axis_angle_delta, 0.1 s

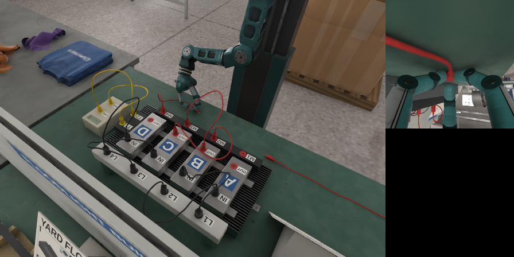R 215 -153 19, 34 69 -64, -64 66 38, 14, tips 0 -15 152, 14 8 152, -13 7 152. Base. Camera 902 279 769, -57 -36 -74, -56 83 3

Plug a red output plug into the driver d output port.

position: 0.1 0.4 -0.4; rotation: 0.55 0.75 0.36 0.3; thumb: 0.0 -0.2 0.0; index: 0.2 0.1 0.0; middle: 0.4 -0.2 0.0
